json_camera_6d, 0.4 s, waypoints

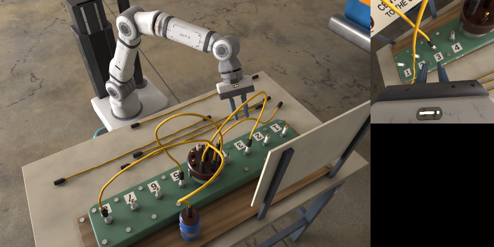R 187 -28 943, 27 91 31, -96 25 9, 25. Base. Camera 867, -3 -65 -76
{"arm": {"position": [0.187, -0.028, 0.943], "rotation": [-0.005, 0.319, -0.948, -0.964, 0.251, 0.090], "gripper": 0.025}, "base": [0.000, 0.000, 0.000]}

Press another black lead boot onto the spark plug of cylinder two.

{"arm": {"position": [0.266, -0.068, 1.012], "rotation": [-0.202, 0.649, -0.733, -0.951, 0.048, 0.304], "gripper": 0.025}, "base": [0.000, 0.000, 0.000]}
